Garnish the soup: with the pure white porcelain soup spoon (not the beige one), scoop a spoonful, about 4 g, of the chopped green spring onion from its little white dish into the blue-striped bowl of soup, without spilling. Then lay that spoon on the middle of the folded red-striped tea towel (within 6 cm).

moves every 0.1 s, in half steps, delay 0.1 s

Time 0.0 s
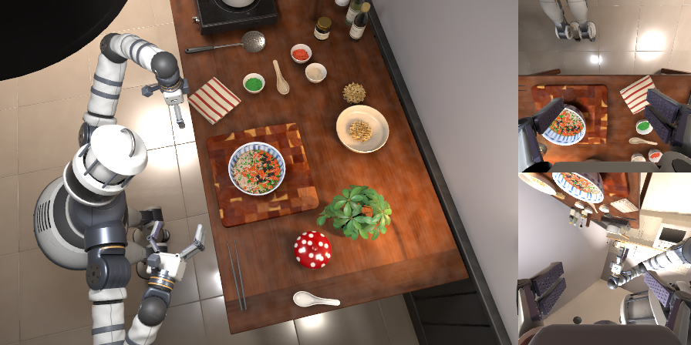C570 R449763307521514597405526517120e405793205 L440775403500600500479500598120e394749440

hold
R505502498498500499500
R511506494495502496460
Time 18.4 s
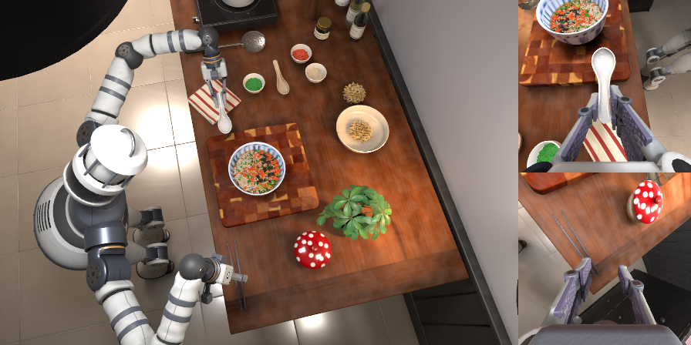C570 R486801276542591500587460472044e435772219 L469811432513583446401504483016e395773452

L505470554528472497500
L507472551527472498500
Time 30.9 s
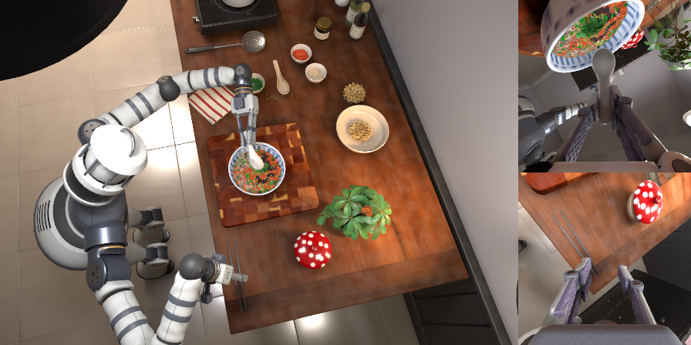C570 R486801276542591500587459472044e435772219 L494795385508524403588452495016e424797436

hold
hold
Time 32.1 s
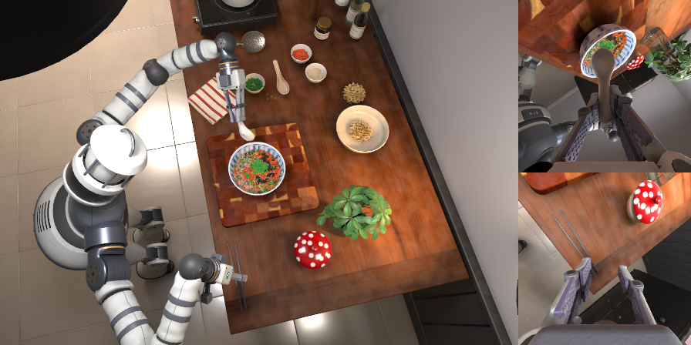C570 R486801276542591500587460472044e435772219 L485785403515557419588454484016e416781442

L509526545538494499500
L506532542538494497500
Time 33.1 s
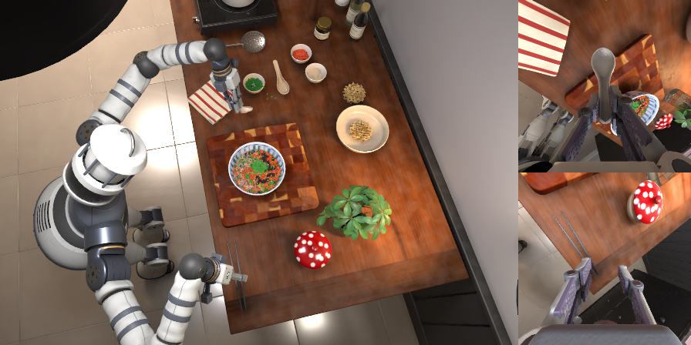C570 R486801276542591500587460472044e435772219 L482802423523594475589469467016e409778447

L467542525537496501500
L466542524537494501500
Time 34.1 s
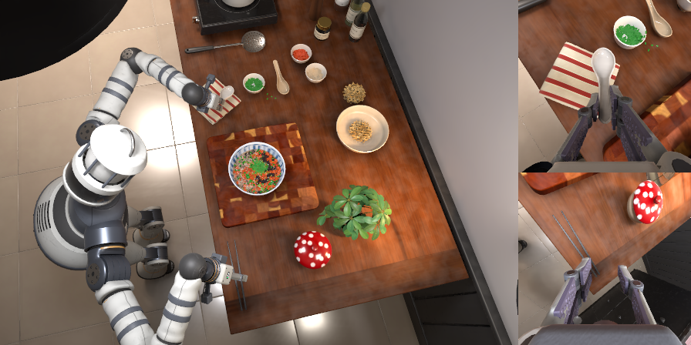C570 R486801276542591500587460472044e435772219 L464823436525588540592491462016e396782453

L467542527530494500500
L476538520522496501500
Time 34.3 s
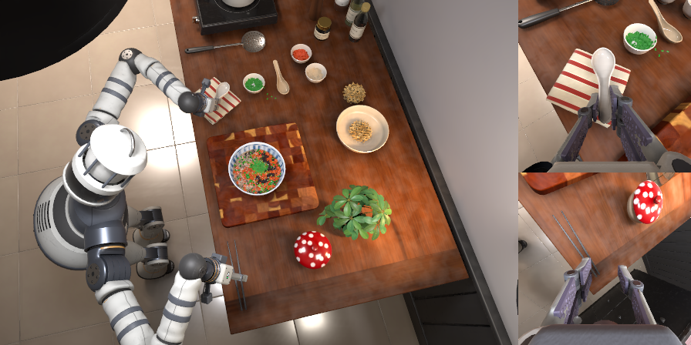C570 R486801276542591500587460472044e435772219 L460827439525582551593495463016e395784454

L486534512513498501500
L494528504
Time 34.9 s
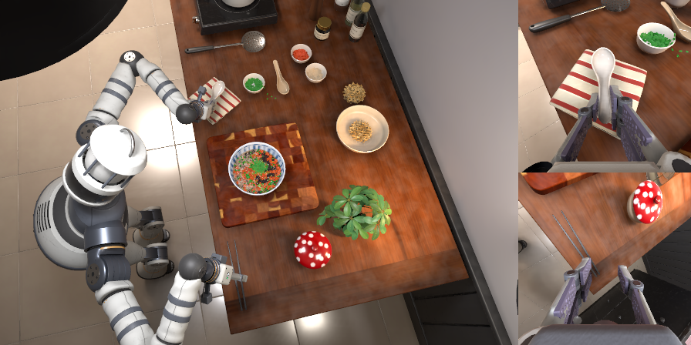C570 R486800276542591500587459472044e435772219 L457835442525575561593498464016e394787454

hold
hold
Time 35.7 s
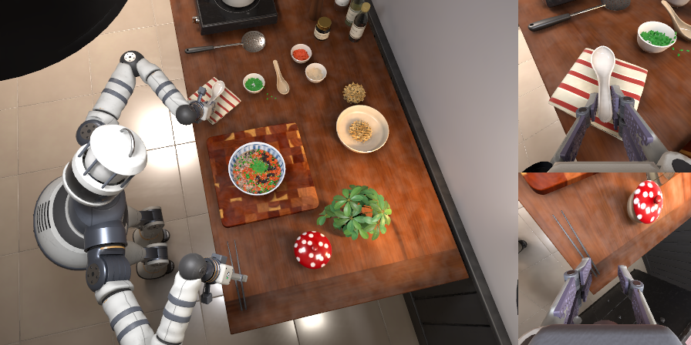C570 R486801276542591500587460472044e435772219 L457836442524576561593498464029e394788454

hold
L499494497
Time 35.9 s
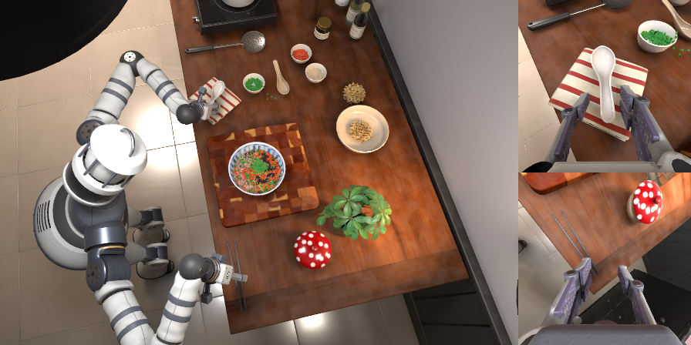C570 R486801276542591500587460472044e435772219 L457836442524576560593498464050e394788454

L498486495
L496472489
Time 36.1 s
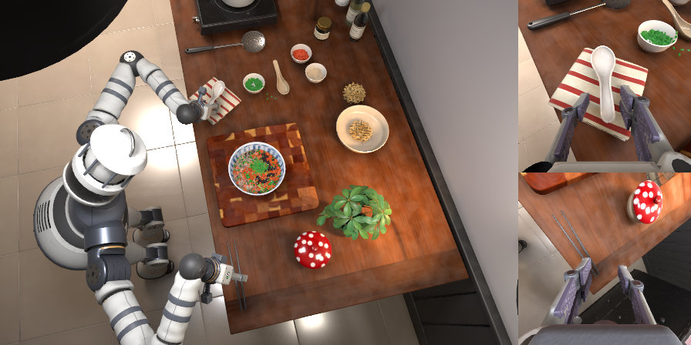C570 R486801276542591500587459472044e435772219 L457836442524576560593498464051e394788454

L494454484
L492436477e509460495
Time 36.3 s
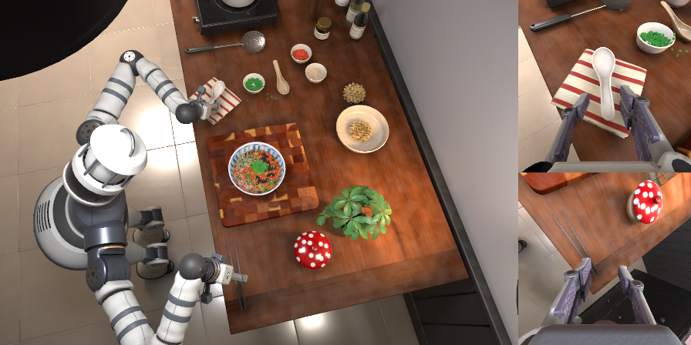C570 R486801276542591500587459472044e435772219 L456835442524576560593498464051e394787454

Re498500499 L490422472e509438489
L488412471e507426483
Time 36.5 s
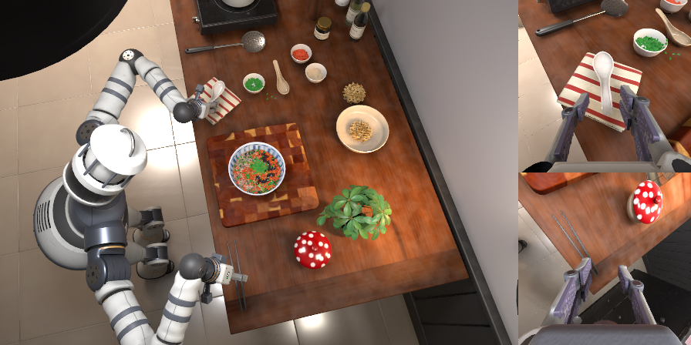C570 R486801276542591500587460472044e435772219 L456828439525576560593498464050e395784454

L487412470e503428482
L491422476
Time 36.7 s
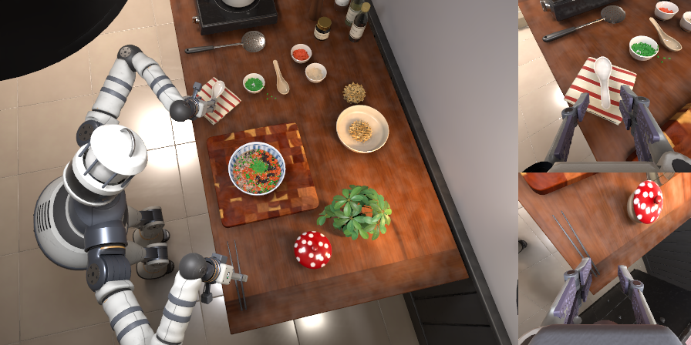C570 R486801276542591500587460472044e435772219 L454819436525576560593498464050e396777453

L495448482
L498470490
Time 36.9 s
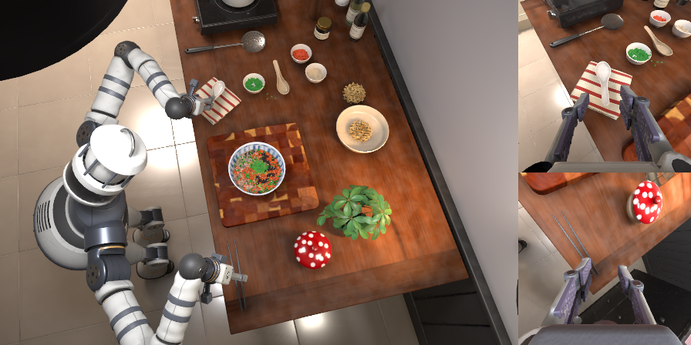C570 R486800276542591500587459472044e435772219 L453811434525576560593498464050e396770451

hold
hold
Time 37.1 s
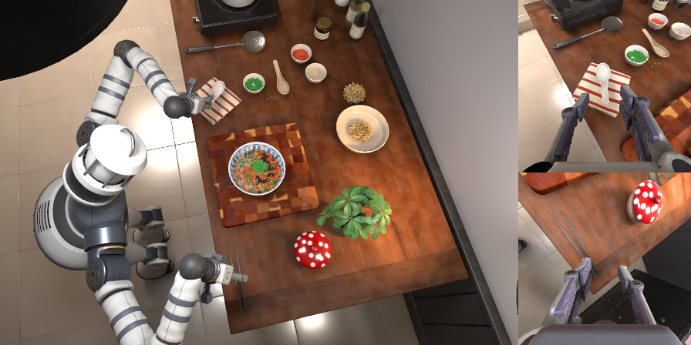C570 R486801276542591500587460472044e435772219 L453807432525576560593498464050e396769450

hold
hold
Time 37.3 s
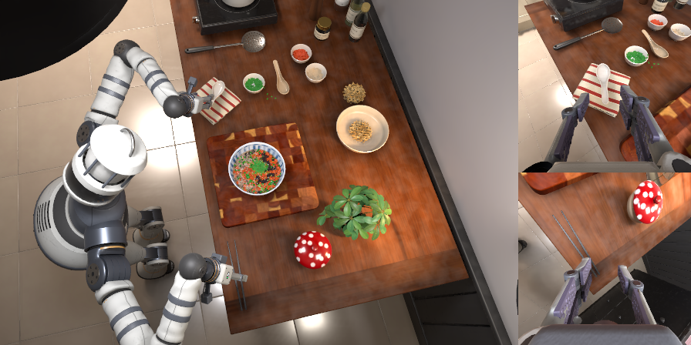C570 R486801276542591500587459472044e435772219 L453807432524576560593498464050e396768450

L498500499
hold
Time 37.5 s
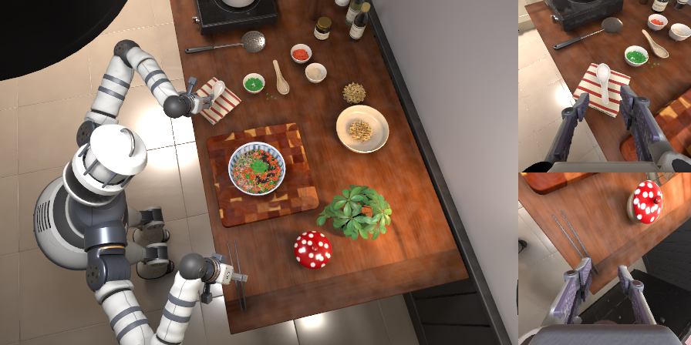C570 R486801276542591500587459472044e435772219 L453807432524576560593498464050e396768450

hold
hold
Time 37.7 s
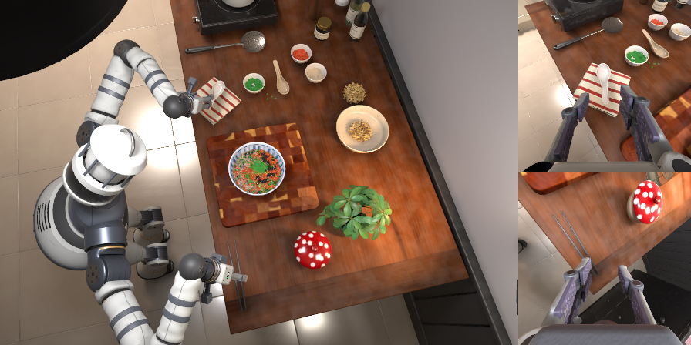C570 R486801276542591500587459472044e435772219 L453807432524576560593498464050e396768450

hold
hold
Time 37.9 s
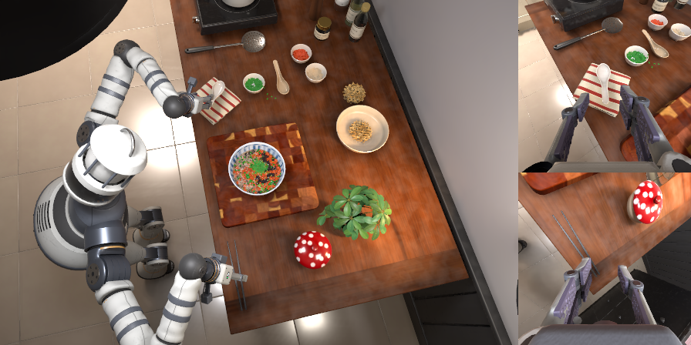C570 R486801276542591500587459472044e435772219 L453807432524576560593498464050e396768450

hold
hold
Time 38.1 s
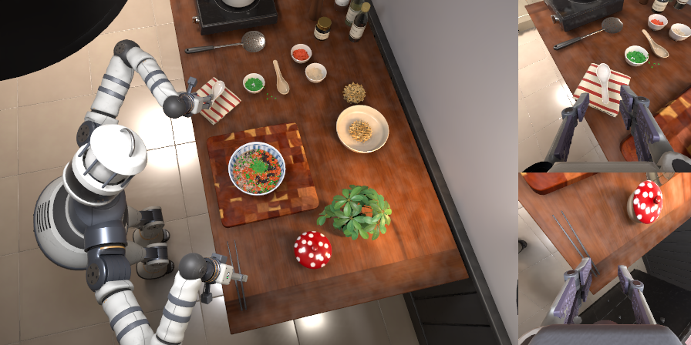C570 R486801276542591500587459472044e435772219 L453807432524576560593498464050e396768450

hold
hold
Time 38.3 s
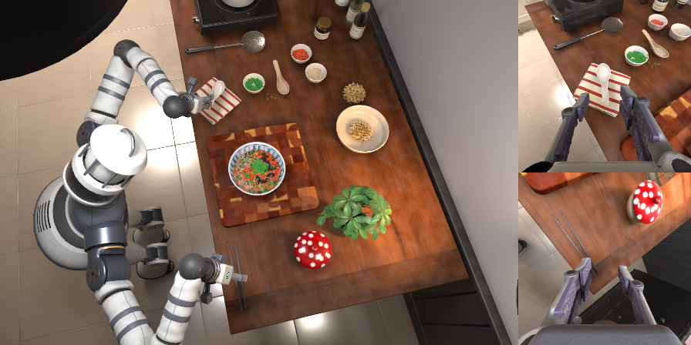C570 R486801276542591500587459472044e435772219 L453807432524576560593498464050e396768450

hold
hold
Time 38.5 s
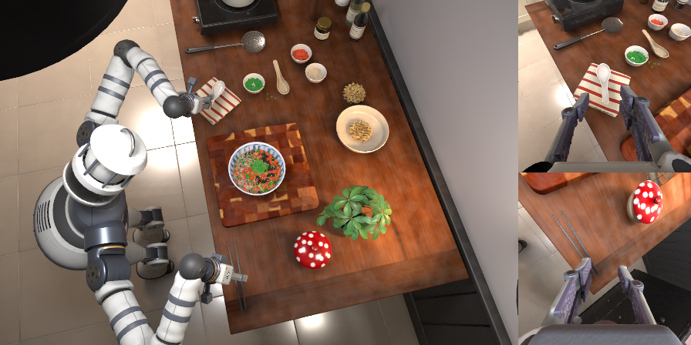C570 R486801276542591500587459472044e435772219 L453807432524576560593498464050e396768450

done
